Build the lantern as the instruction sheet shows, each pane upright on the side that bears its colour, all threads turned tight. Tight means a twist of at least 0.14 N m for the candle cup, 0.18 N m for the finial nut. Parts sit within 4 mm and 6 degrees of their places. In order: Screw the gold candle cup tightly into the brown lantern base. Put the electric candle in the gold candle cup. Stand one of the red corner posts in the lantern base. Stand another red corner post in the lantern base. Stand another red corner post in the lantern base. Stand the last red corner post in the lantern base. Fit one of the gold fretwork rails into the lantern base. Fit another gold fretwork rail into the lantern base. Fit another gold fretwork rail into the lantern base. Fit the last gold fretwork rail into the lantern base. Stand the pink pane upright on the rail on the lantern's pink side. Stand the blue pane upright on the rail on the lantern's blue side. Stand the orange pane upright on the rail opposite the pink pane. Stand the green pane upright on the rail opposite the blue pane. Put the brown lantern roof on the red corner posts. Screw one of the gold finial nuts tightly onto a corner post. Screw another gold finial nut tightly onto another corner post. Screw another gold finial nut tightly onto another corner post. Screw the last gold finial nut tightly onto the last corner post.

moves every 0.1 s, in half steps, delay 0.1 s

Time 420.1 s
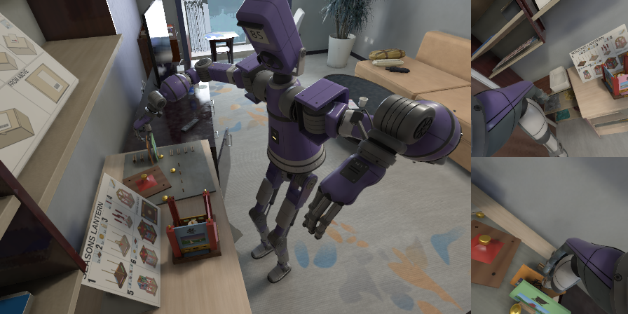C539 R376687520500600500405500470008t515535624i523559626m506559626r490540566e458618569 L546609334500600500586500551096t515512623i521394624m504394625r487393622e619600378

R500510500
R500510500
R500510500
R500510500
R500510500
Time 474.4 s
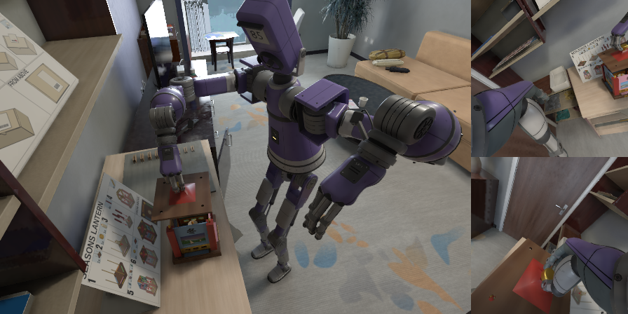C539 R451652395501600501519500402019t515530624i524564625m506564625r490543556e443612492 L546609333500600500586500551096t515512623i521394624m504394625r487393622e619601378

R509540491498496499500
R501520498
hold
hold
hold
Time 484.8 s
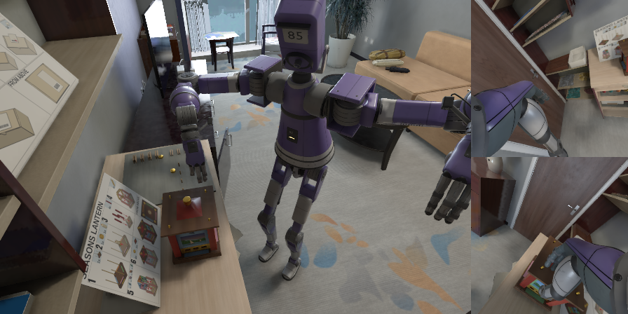C539 R459662427500600501519501402039t515520624i524573626m506574625r490541566e446615526 L607609343500600500566500575096t515512623i521394624m504394625r487393622e663601408

R432516591503516499500
R433514589502514501500
R433516589502514501500
R432516591502516501500
R434516592502516501500
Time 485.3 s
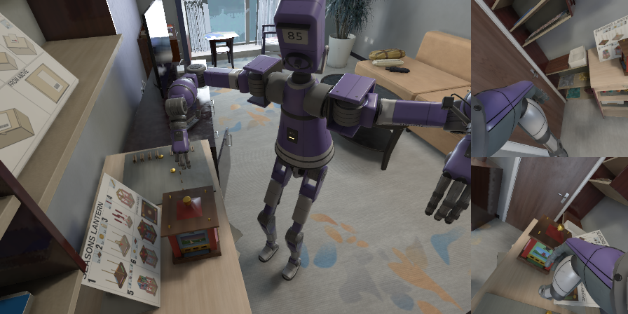C539 R441667451500600503506503400039t515520624i524573626m506574625r490541566e454614548 L607609343500600500566500575096t515512623i521394624m504394625r487393622e663601408

R434516592502516501500
R433516589503514499500
R432520591503516499500
R433526589502516501500
R437540585500514500500
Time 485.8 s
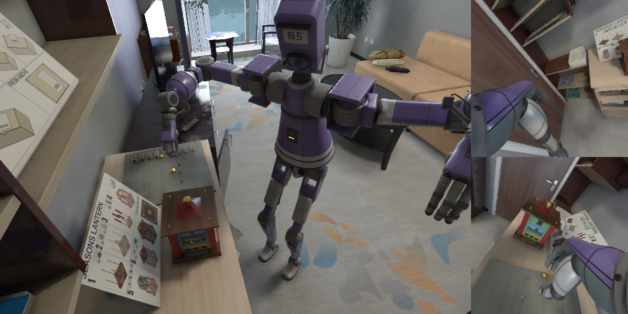C539 R423671475501600504491504400039t515520624i524573626m506574625r490541566e463611559 L607609343500600500566500575096t515512623i521394624m504394625r487393622e663601408

R444556575500512500500
R453578562502510501500
R466592546502508501500
R479598528
R490596515
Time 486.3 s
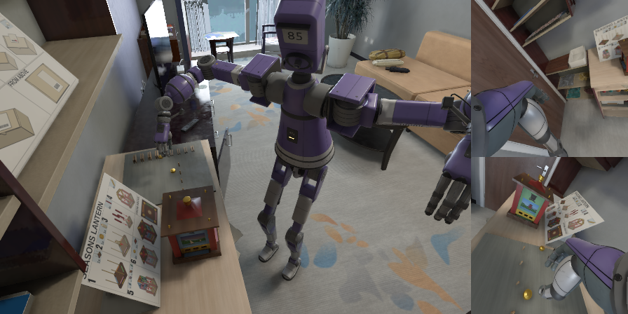C539 R411690492501600504482504402039t515520624i524573626m506574625r490541566e462613558 L607609343500600500566500575096t515512623i521394624m504394625r487393622e663601408

R496574504502502501500
R499548502
R500522500
hold
R500500500
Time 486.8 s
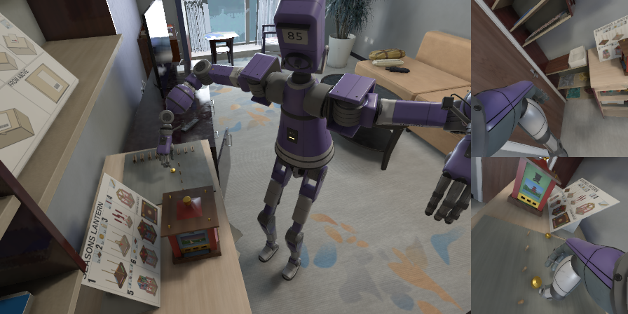C539 R410704493501600505481505402039t515520624i524573626m506574625r490541566e459616555 L607609343500600500566500575096t515512623i521394624m504394625r487393622e663601408

hold
hold
R501528498498500499500
R504554497
R502550496
R501532498
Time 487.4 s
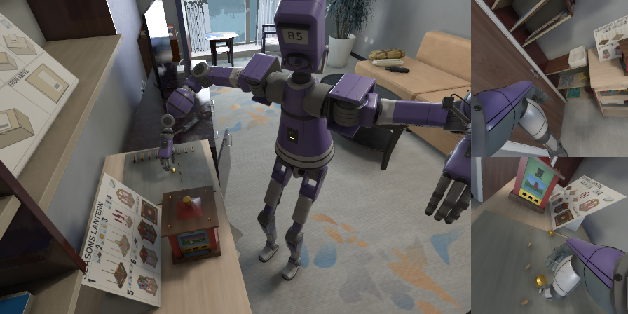C539 R411712492501600504481504402039t515520624i524573626m506574625r490541566e457619552 L607609343500600500566500575096t515512623i521394624m504394625r487393622e663601408

R500524500
R500526500
R501524498e492506485
R500518500
hold
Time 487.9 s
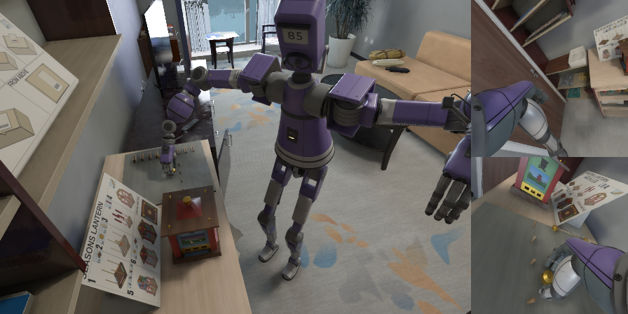C539 R411718492501600504481504402039t515520624i524573626m506574625r490541566e456621549 L607608343500600500566500575096t515512623i521394624m504394625r487393622e663600408

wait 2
Ri499501500
Rt500503500i500497500m500498500
Rt500508500i500491500m500492500
Rt500506500i500493500m500494500
Rt500507499i499496499m500497499r500500499
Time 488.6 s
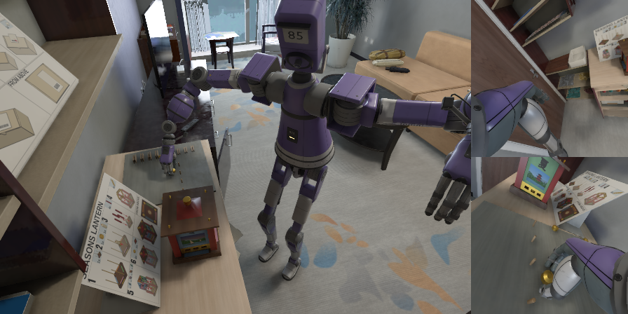C539 R411718492501600504481504402030t515524624i524569626m506569625r490541566e456621548 L607609343500600500566500575096t515512623i521394624m504394625r487393622e663601408

Rt501514496i499493498m500494498r500500497
Rt502522493i499490497m500490496
Ri499490498r500500497
Ri499490497r500500497
Ri498489497m499491497
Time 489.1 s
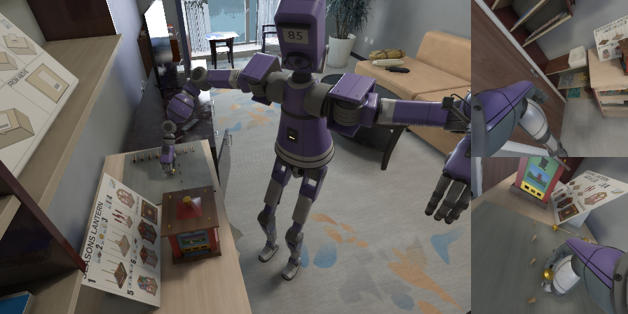C539 R411718492501600504481504402019t516532623i524566625m506565624r490541563e456621548 L607609343500600500566500575096t515512623i521394624m504394625r487393622e663601408

Rt501518494r500500497
Rr500500497
hold
Rr500501497
hold
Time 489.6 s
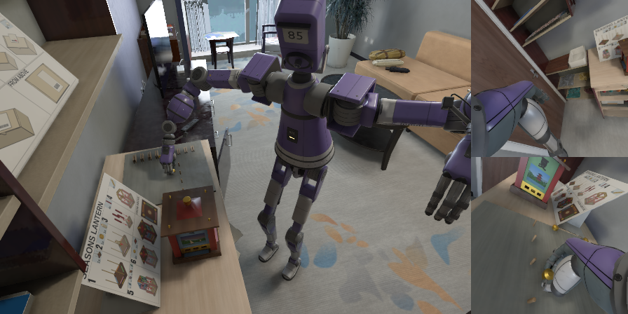C539 R411718492501600504481504402018t515532623i523565625m505565624r490541559e456621548 L607609343500600500566500575096t515512623i521394624m504394625r487393622e663601408

R500498500
R500488500r500501499
R500476500
R500470500
R500472500
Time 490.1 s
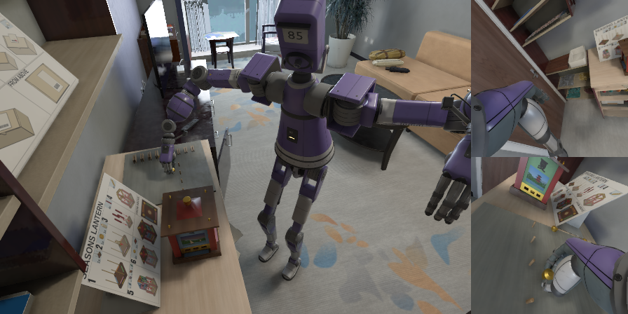C539 R411715492501600504481504402018t515532623i523565625m505565624r490542556e457619550 L607609343500600500566500575096t515512623i521394624m504394625r487393622e663601408

R500484500
hold
hold
hold
hold
R508490488500496500500
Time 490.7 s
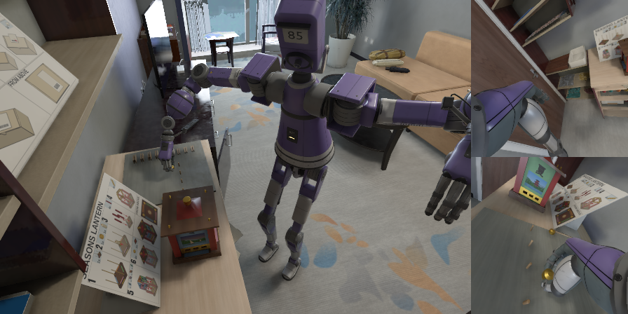C539 R411712492501600504481504402018t515532623i523565625m505565624r490542556e457618551 L607609343500600500566500575096t515512623i521394624m504394625r487393622e663601408

R517478475500492500500
R529462456500486500500
R540452442500480500500
R547442429498478499500
R549440429498478499500
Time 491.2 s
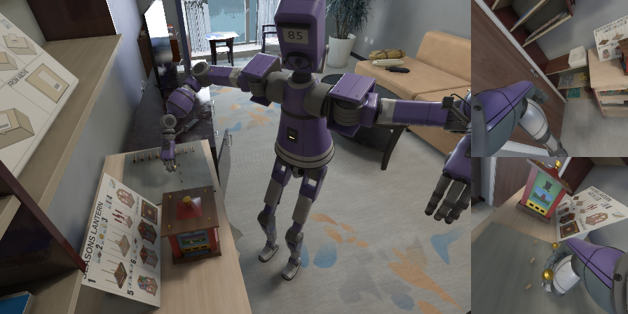C539 R419702480501600504495504400018t515532623i523565625m505565624r490542556e457616552 L607609343500600500566500575096t515512623i521394624m504394625r487393622e663601408

R550438427498476499500
R551436425500476500500
R552436423500476500500
R552436423498476499500
R551438425499476497500
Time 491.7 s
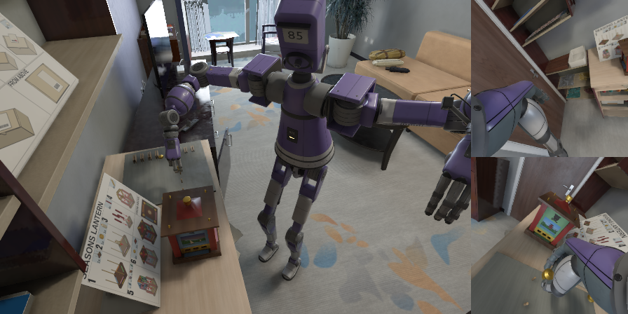C539 R432685460500600503516503401018t515532623i523565625m505565624r490542556e454616547 L607609343500600500566500575096t515512623i521394624m504394625r487393622e663601408

R550438427501476498500e476490454
R551436425500476500500
R551436425498476499500
R550438427498478499500
R550438427498478499500
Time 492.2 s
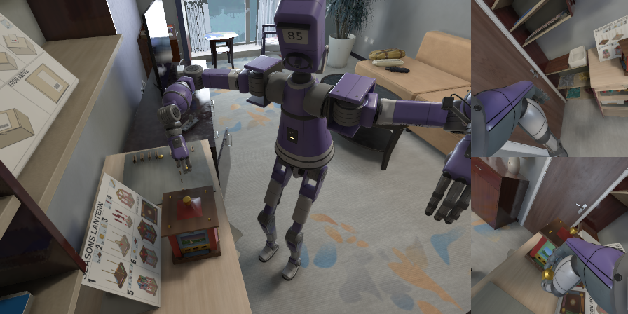C539 R446669441499600503537503407018t515532623i523565625m505565624r490542556e448613533 L607609343500600500566500575096t515512623i521394624m504394625r487393622e663601408

R551436425498476499500
R551440425501476498500e484478420
R553446421501476498500e489476411
R554458420498474499500e492482409
R547496429498478499500e498498419
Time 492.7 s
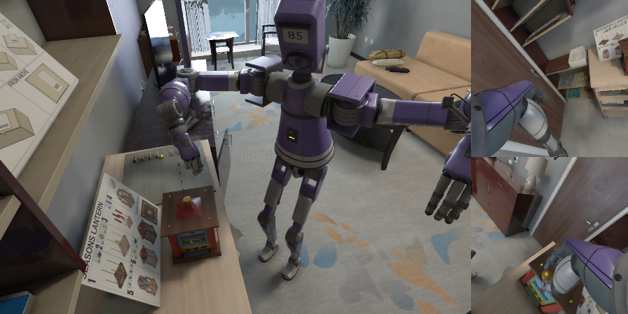C539 R459654421500600502557502418018t515532623i523565625m505565624r490542556e444609511 L607609343500600500566500575096t515512623i521394624m504394625r487393622e663601408

R537532445500482500500
R520540470498490499500
R507540490
R500520500
hold
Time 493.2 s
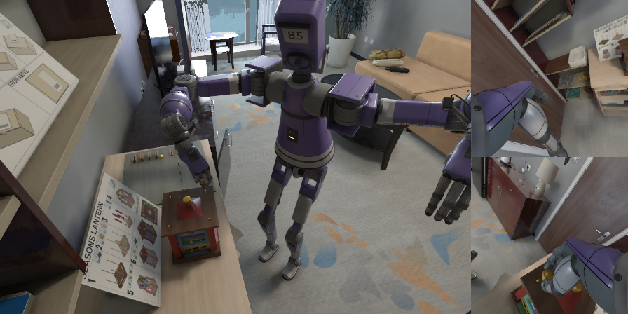C539 R464662413500600502564501423018t515532623i523565625m505565624r490542556e445612502 L607609343500600500566500575096t515512623i521394624m504394625r487393622e663600408

hold
R500502500
hold
R500500500
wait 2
R500488500502500501500
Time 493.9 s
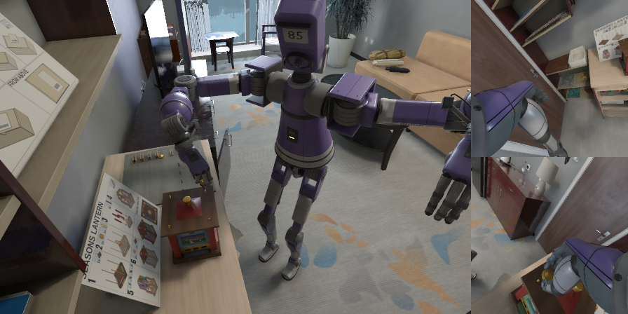C539 R465662413500600502563501423018t515532623i523565625m505565624r490542556e445612502 L607609343500600500566500575096t515512623i521394624m504394625r487393622e663600408

R502480501
R502492501
R500512500t500518494i498489496m501492497r500501499
R500516500
R500508500
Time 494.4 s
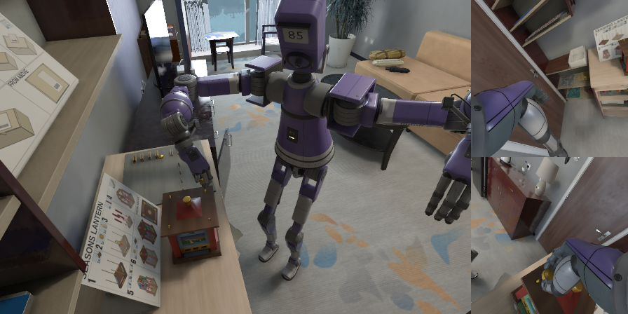C539 R465662413500600503563502423018t514531623i523565624m506565624r490543556e445612502 L607609343500600500566500575096t515512623i521394624m504394625r487393622e663600408

hold
Rt502515496i499491498m500494498
Rt502512497i499493499m500495499
Rt503512497
hold
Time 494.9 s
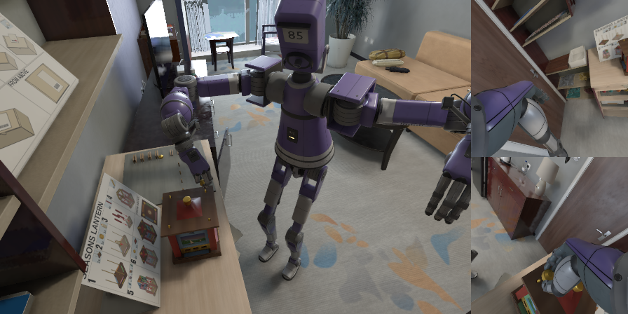C539 R465662413500600503563502423019t514531624i523565625m507565625r490543555e445612502 L607609343500600500566500575096t515512623i521394624m504394625r487393622e663600408

hold
R500488500
R498480499
R498494499
R500514500
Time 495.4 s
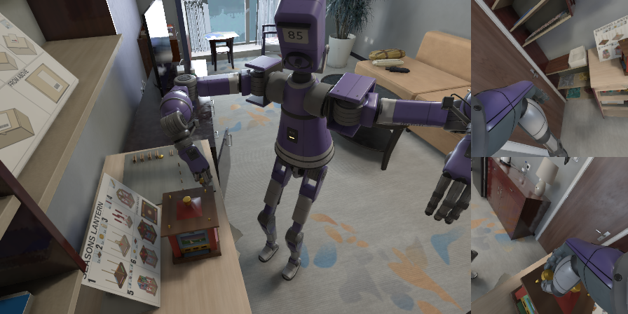C539 R465660413500600502563502423019t515531624i523565625m507565625r490543555e445612502 L607609343500600500566500575096t515512623i521394624m504394625r487393622e663600408

R500516500
R500506500
hold
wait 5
R499500502
hold
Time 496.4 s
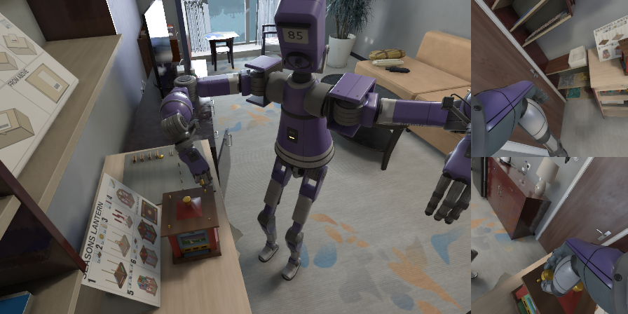C539 R464662413500600503563502423019t515531624i523565625m507565625r490543555e445613502 L607609343500600500566500575096t515512623i521394624m504394625r487393622e663600408

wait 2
R500498500499500502500 L500502500
R500496500e496496500 L498510499e498498504
Re491502500 L497518496501500498500e498498508
R500498500e487516498 L497526496e496504509
Rt503512497e487520498 L500528500e496510512
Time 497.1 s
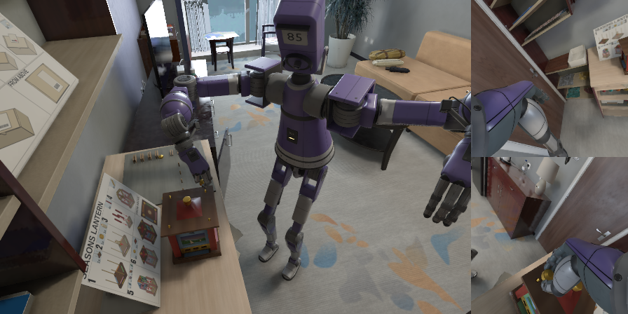C539 R464662413499600503563503423019t515531624i523565625m507565625r490543555e443614502 L607612342501600500566499575096t515512623i521394624m504394625r487393622e663600409

Re486526497 L500534500500500500500e496518513
Re486530497 L502536501e494522513
Re486532497 L502538501e494528513
R500496500500500500500e487530496 L501538503e494532513
Re487534494 L501538503e493536510
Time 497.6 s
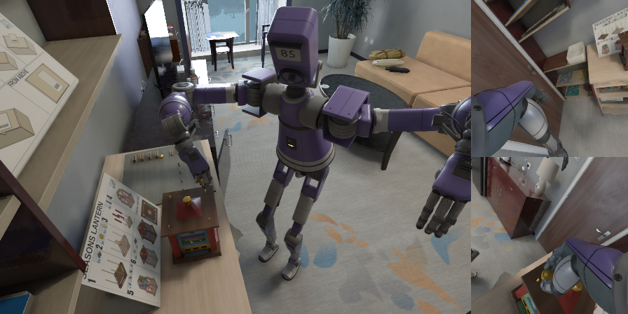C539 R464662413499600502563502423019t516530624i523565625m507564625r490543555e440621501 L607621342501600500566499575096t515512623i521394624m504394625r487393622e661607413

Re490532493 L502536501e494536508
R500498500e492528494 L502532501499500502500e496534507
R500500500e495524493 L502528501e497530505
R500502500e496522494 L502526501e497526505
Rt500513496m499495498e496516494 L502518501e498520504
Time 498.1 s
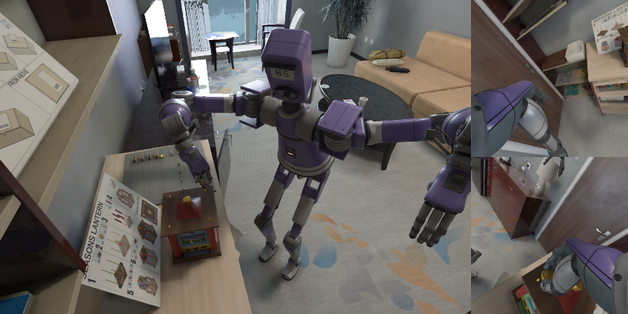C539 R464662413499600502563503423019t516530624i523565625m507564625r490543555e438629500 L607630342501600500566500575096t515512623i521394624m504394625r487393622e660615415

R500502500 L500512500e499514502
L500504500499500502500
hold
hold
hold
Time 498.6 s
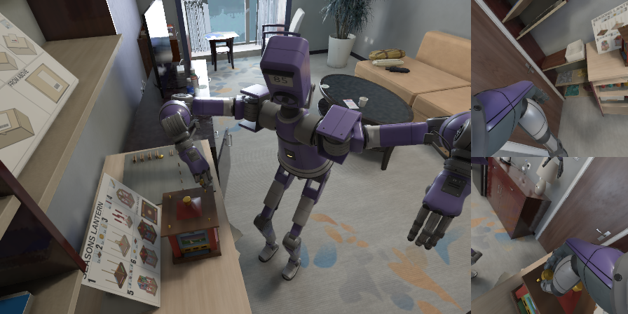C539 R464662413499600502563502423019t516531624i523565625m506564625r490543555e437630500 L607632343500600499566501575096t515512623i521394624m504394625r487393622e660617415

Re501494498
Re502478505
Re503464508
Re506458505
Rt501513496i500492497e507456504
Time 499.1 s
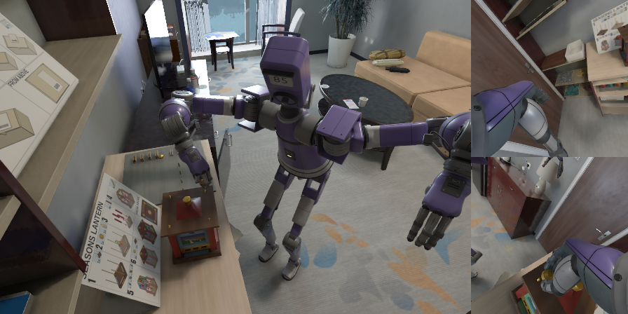C539 R464661413499600502563502423019t516531624i523565625m506564625r490543555e438625501 L607632343500600499566501575096t515512623i521394624m504394625r487393622e660617415

Re511452505 Le499500502
Re514436507
Rt501515495i498492497m500494497
R500500500t501516495i498491498m500493497
Rt501518494i498490497m500491497
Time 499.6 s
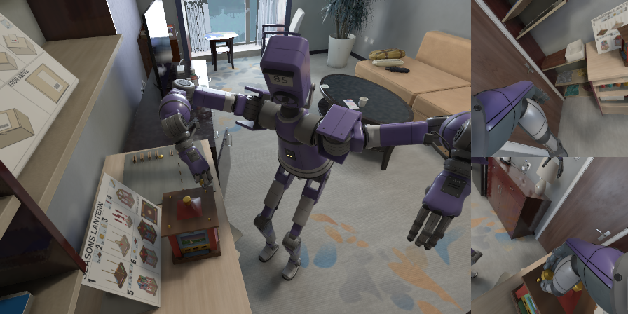C539 R465662413499600502563503423018t516531624i524564625m506564624r490543555e440617502 L607632343500600500566500575096t515512623i521394624m504394625r487393622e660617415

Ri499489497
Rt501518494
R502502501t501519494i498489497
R503512499
R503524499t501520493m500491496
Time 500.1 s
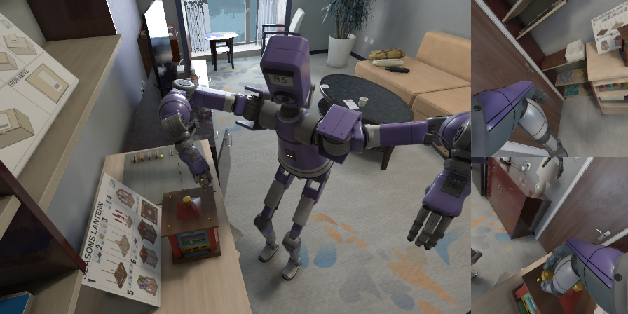C539 R465662413499600502563502423018t515531624i524564625m506564625r490543555e440617502 L607632343500600500566500575096t515512623i521394624m504394625r487393622e660617415

R504528500
R504524500e500502500
R503518499
R500512500
R500508500
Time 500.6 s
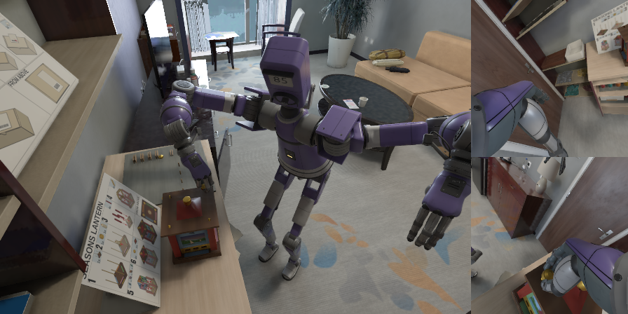C539 R465668413499600502563503423018t515531624i524564625m506564625r490543555e440618502 L607632343500600500566500575096t515512623i521394624m504394625r487393622e660617415

hold
hold
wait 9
R498500499
hold
hold
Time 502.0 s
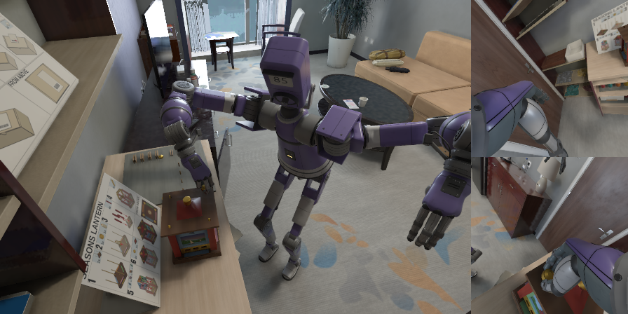C539 R465669413499600502563502423018t515531624i524564625m506564625r490543555e439619502 L607632343500600500566500575096t515512623i521394624m504394625r487393622e660617415

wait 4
R500502500
R500506500
R500506500
R499506502
L500500500
R500506500i498488496
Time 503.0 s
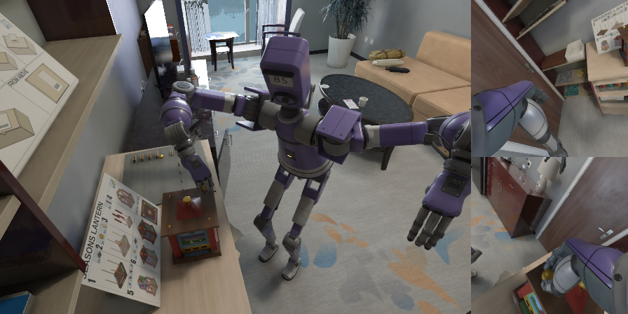C539 R465669413499600502563502423018t515531624i524564625m506564624r490543555e439619502 L607632343500600500566500575096t515512623i521394624m504394625r487393622e660617415

hold
hold
R499506502
hold
hold
R499496502
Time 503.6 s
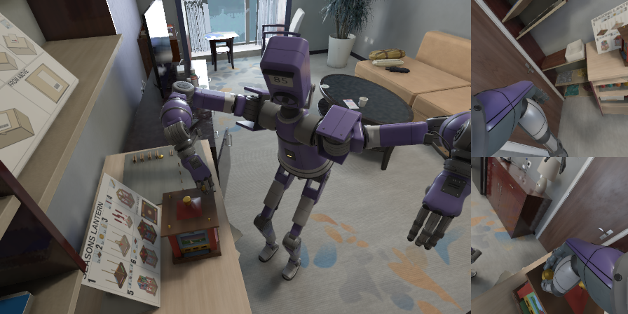C539 R465669413499600502563502423018t515531624i524563625m506564624r490543555e439619502 L607632343500600500566500575096t515512623i521394624m504394625r487393622e660617415

R499486502
R500476500
R500472500
R500474500
R501478498
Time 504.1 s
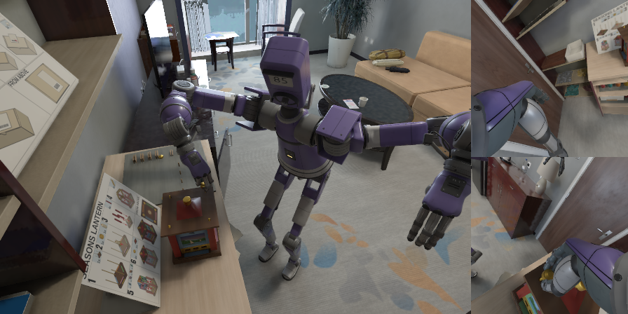C539 R465664413499600502563502423018t515531624i524564625m506564624r490543555e440617502 L607632343500600500566500575096t515512623i521394624m504394625r487393622e660617415

R501486498
R500494500
hold
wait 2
R502512501
R502522501
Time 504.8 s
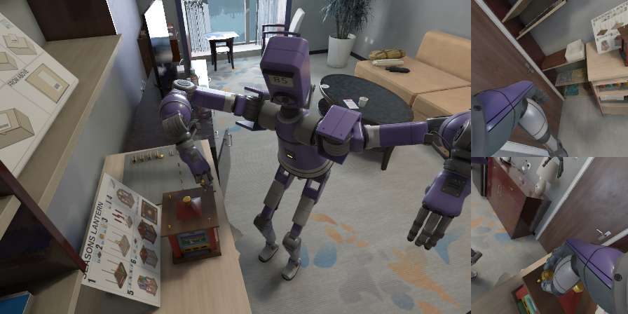C539 R465662413499600502563502423018t515531624i524564625m506564624r490543555e440617502 L607632343500600500566500575096t515512623i521394624m504394625r487393622e660617415

R502526501e499502502
R502522501
R502516501
R502512501
R500506500
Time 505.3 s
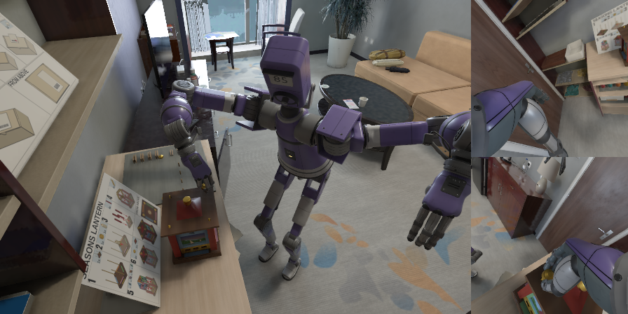C539 R466668413499600502563503423018t515531624i524564625m506564624r490543555e440618502 L607632343500600500566500575096t515512623i521394624m504394625r487393622e660617415

hold
hold
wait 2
R500502500
R500504500
R500506500
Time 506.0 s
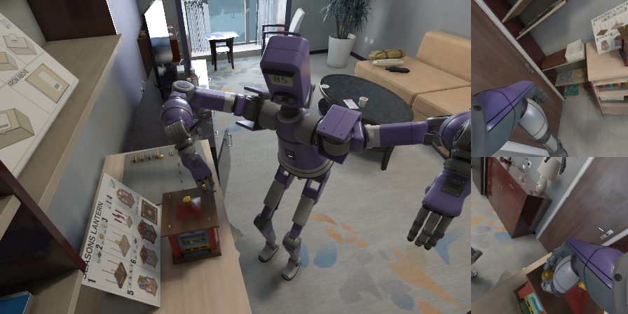C539 R466669413499600502563502423018t515531624i524564625m506564624r490543555e439619502 L607632343500600500566500575096t515512623i521394624m504394625r487393622e660617415

R500506500
hold
R499502502
hold
Rt503520493
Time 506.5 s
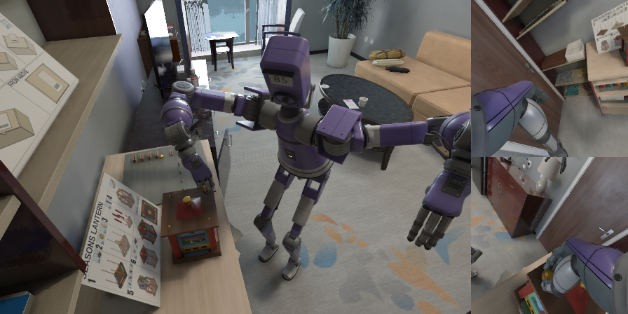C539 R466670413499600502563502423018t515531624i524564625m506564624r490543555e439619502 L607632343500600500566500575096t515512623i521394624m504394625r487393622e660617415

hold
hold
hold
R500504500
R500506500
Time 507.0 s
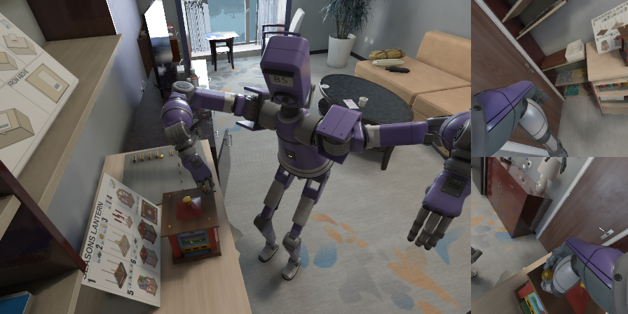C539 R466670413499600502563502423018t516531624i524564625m506564624r490543555e439619502 L607632343500600500566500575096t515512623i521394624m504394625r487393622e660617415

R500506500
R499504502
hold
hold
hold
R502502501500532500500
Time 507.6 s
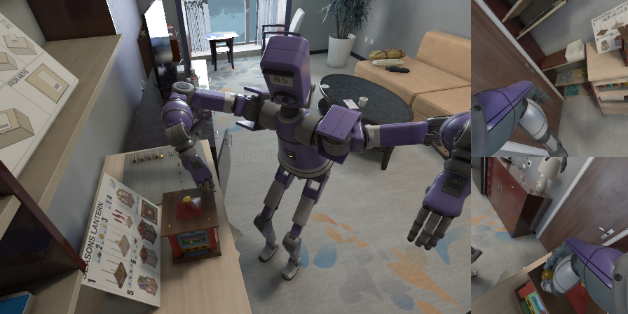C539 R465671413499600502563502423018t516532624i524564625m506564624r490543555e439620502 L607632342500600500566500575096t515512623i521394624m504394625r487393622e660617415

R502502501500562500500e508476529
R501498503500578500500
R502500501500584500500
R502500501500586500500t502519494e509472504
R502500501500590500500e500496487
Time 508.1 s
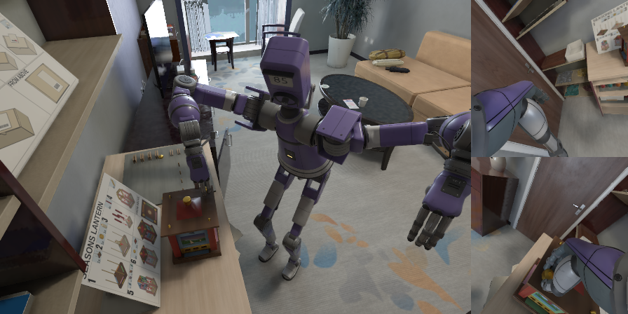C539 R466671413500600503511503401018t515532624i524564625m506565624r490543555e442612507 L607632343500600500566500575096t515512623i521394624m504394625r487393622e660617415

R502500501500594500500e496510464
R500500500500600500500
R501500498500606500500
R501500498502612501500e525456401
R501500498502612501500
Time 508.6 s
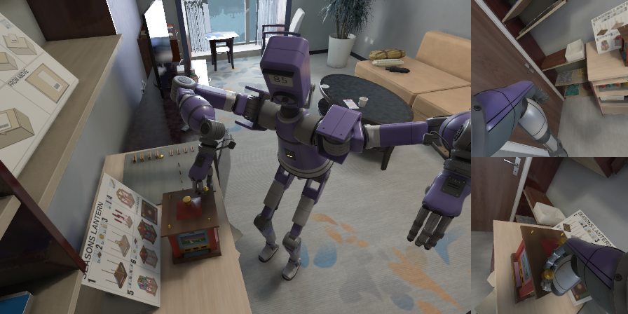C539 R466671413503600502429503429018t516532624i524564625m506565624r490543555e443609491 L607632343500600500566500575096t515512623i521394624m504394625r487393622e660617415

R498500499501610503500e540464397
R498500499501612503500e547466403
R498500499502612501500
R498500499502608501500e540492424
R498500499502594501500e542482443
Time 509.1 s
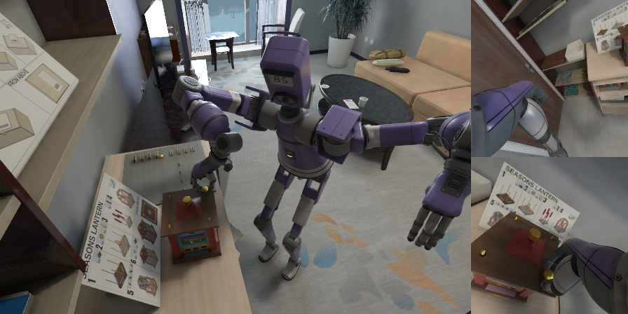C539 R466671412503600499402503521018t516531624i524564625m506564624r490543555e454603468 L607632342500600500566500575096t515512623i521394624m504394625r487393622e660617415

R500498500501580503500
R500498500499548502500
hold
Rt501519493m501492497
hold
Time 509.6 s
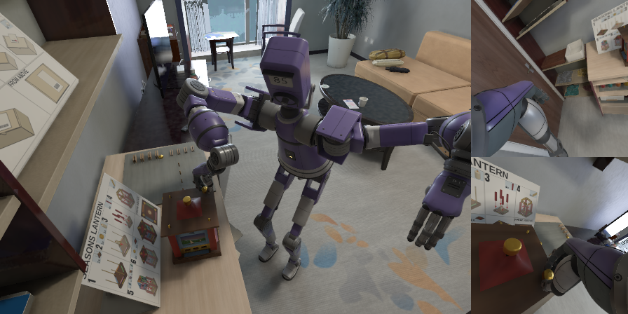C539 R466671412502600498423502564018t515531624i524563625m506564624r490543555e458601462 L607632343500600500566500575096t515512623i521394624m504394625r487393622e660617415

Rt501514496i498492498m500494498
Rt500505499i499497499m500498499
R500500500500494500500t500499500i500501500m499500500
R500500500500468500500t500499500i500501500m500501500e496488516
R500500500499438497500t500498500i500502500m500502500
R499500502499414497500t500498500i500502500m500502500
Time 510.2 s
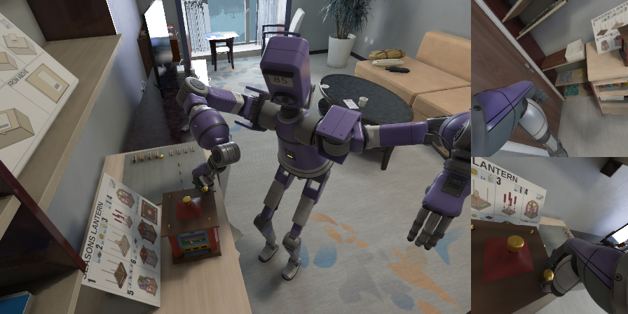C539 R466671412503600499411503545022t516529624i524565625m506566625r490543555e457600465 L607632343500600500566500575096t515512623i521394624m504394625r487393622e660617415

R499502502498398499500t500496500i500503500m500504500e467500566
R499502502500392500500i500502500m500503500
R501500503500390500500m500500499e462512588
R502500501501390498500t500498500i500501500m500499500r500498504
R500500500501390498500i500501500m500500501r500499505e461534599
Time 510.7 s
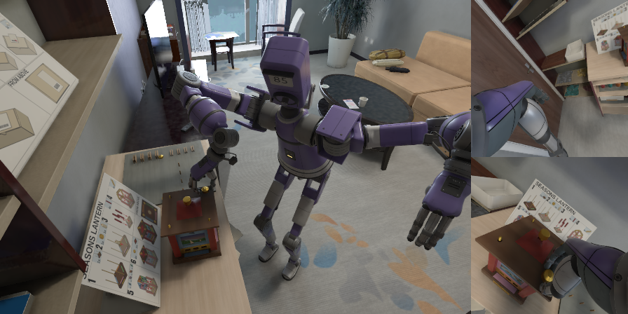C539 R466672413503600502413504452029t515525624i524568625m506568624r490543556e447602486 L607632343500600500566500575096t515512623i521394624m504394625r487393622e660617415

R497502501499392497500r500499505
R499502502499394497500i500501500r500499506e477542587
R500502500501400498500r500499505
R499500497500402500500r500499504
R498500499498406499500r500499502
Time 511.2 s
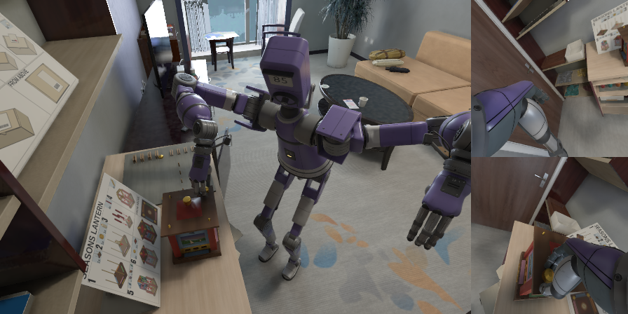C539 R466672413500600505488505401031t515524624i524570625m506569626r490541565e441613504 L607632343500600500566501575096t515512623i521394624m504394625r487393622e660617415

R498500499499408497500e485552508
R500502500501410498500e484558487
R500502500500414500500m501501500
R501500498500430500500
R501500498500462500500
